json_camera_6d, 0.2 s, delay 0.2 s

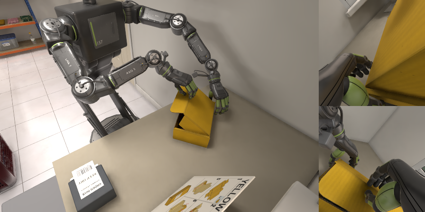R 126 -56 781, 27 77 58, 92 -2 -40, 12, tips 17 38 120, 20 61 123, 4 69 123, -13 69 122, -27 72 109. L 291 12 892, 3 84 54, -28 -51 81, 65, tips 15 -6 124, 27 -83 125, 4 -88 125, -13 -88 122, -27 -90 109. Base. Camera 1460, 0 -74 -67
{"right": {"position": [0.126, -0.056, 0.781], "rotation": [0.293, -0.636, 0.714, 0.917, -0.023, -0.398], "gripper": 0.012, "thumb": [0.017, 0.038, 0.120], "index": [0.020, 0.061, 0.123], "middle": [0.004, 0.069, 0.123], "ring": [-0.013, 0.069, 0.122], "little": [-0.027, 0.072, 0.109]}, "left": {"position": [0.291, 0.012, 0.892], "rotation": [-0.960, 0.174, -0.218, -0.277, -0.510, 0.814], "gripper": 0.065, "thumb": [0.015, -0.006, 0.124], "index": [0.027, -0.083, 0.125], "middle": [0.004, -0.088, 0.125], "ring": [-0.013, -0.088, 0.122], "little": [-0.027, -0.090, 0.109]}, "base": [0.000, 0.000, 0.000]}

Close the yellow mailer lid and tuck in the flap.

{"right": {"position": [0.125, -0.055, 0.784], "rotation": [0.295, -0.637, 0.712, 0.874, -0.121, -0.470], "gripper": 0.034, "thumb": [0.015, 0.019, 0.125], "index": [0.021, 0.069, 0.126], "middle": [0.004, 0.070, 0.125], "ring": [-0.013, 0.069, 0.122], "little": [-0.028, 0.072, 0.109]}, "left": {"position": [0.291, 0.012, 0.892], "rotation": [-0.960, 0.174, -0.217, -0.277, -0.510, 0.814], "gripper": 0.066, "thumb": [0.015, -0.006, 0.124], "index": [0.022, -0.087, 0.125], "middle": [0.004, -0.088, 0.125], "ring": [-0.013, -0.088, 0.122], "little": [-0.027, -0.090, 0.109]}, "base": [0.000, 0.000, 0.000]}
